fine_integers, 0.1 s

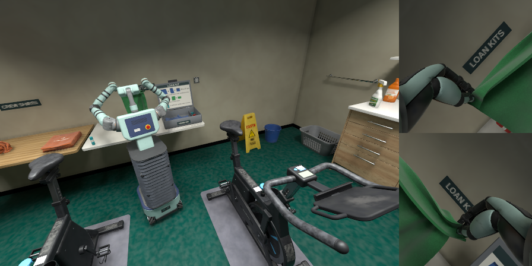R 568 -218 429, 49 -2 -87, 87 -4 49, 0, tips 11 32 104, 18 45 105, 4 45 107. L 627 17 430, 45 -19 -87, -82 31 -49, 0, tips 11 -31 105, 19 -41 105, 2 -42 106. Base. Camera -1475 214 822, 78 -43 -46, -52 -85 -8
56791,-21756,42909,19791,18840,4942,0,1127,3243,10440,1845,4468,10523,377,4498,10741,62703,1652,42998,-15870,23099,-6090,0,1088,-3128,10495,1858,-4135,10528,173,-4236,10593,0,0,0

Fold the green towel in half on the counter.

58252,-22350,44627,19139,18901,5449,0,1753,6637,8508,1570,2420,9409,476,2904,9759,64147,1021,44717,-15253,23068,-6698,0,1781,-6745,8462,1466,-1811,9222,427,-2986,9762,-4,-7,0
